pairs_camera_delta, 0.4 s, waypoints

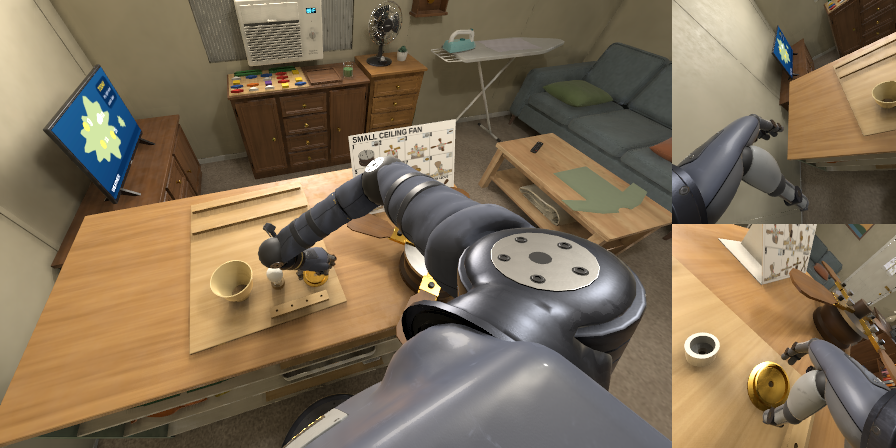R -65 144 807, -1 63 77, 87 -37 31, 81, tips 15 -1 124, 23 95 126, 6 94 126, -10 41 66, -21 40 59. L -465 205 190, 0 64 77, 64 59 -49, 96, tips 15 12 123, 21 -106 124, 4 -106 125, -13 -107 122, -28 -104 102. Base. Head -40 50. Camera 761, 0 -64 -77

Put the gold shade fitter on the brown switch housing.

R: position x=+0 y=+5 z=+9 grip=-1 thumb thumb_x=+0 thumb_y=+0 thumb_z=+0 index index_x=+0 index_y=+0 index_z=+0 middle middle_x=+0 middle_y=+0 middle_z=+0 ring ring_x=+0 ring_y=+0 ring_z=-1 little little_x=-1 little_y=+0 little_z=+0 | base forward=+0 left=+0 turn_left=+0.0 | head pan=+0.1 tilt=+0.0
